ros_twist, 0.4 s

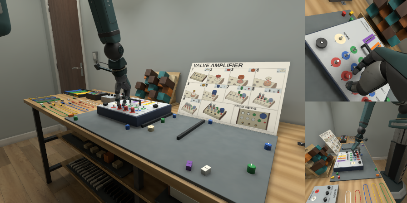R 562 -92 86, -29 6 -96, 93 -20 -29, 11, tips 15 29 124, 15 65 125, 6 44 74. Base. Camera -104 -406 266, 94 23 -23, 24 -97 -1

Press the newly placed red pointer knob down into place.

twist: {linear: {x: -0.002, y: 0.016, z: 0.000}, angular: {x: 0.00, y: 0.00, z: 0.02}}
gripper: {position: 0.011}
thumb: {thumb_x: 0.000, thumb_y: 0.000, thumb_z: 0.000}
index: {index_x: 0.000, index_y: 0.000, index_z: 0.000}
middle: {middle_x: 0.000, middle_y: 0.000, middle_z: 0.000}
cmd_vel: {linear: {x: 0.000, y: 0.000}, angular: {z: 0.000}}
